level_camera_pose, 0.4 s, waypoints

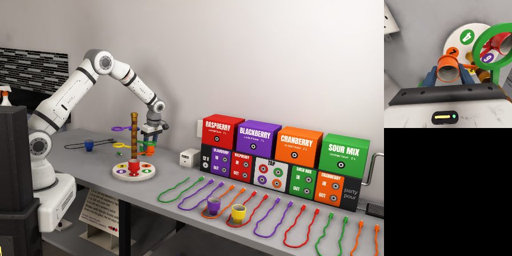R -191 536 1604, -14 98 10, -59 0 -81, 52. Base. Camera 1518, 1 26 97, 100 -5 0
R452634651486598510441500419052 B500500500

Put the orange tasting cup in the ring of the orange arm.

R452634651486598510441500419042
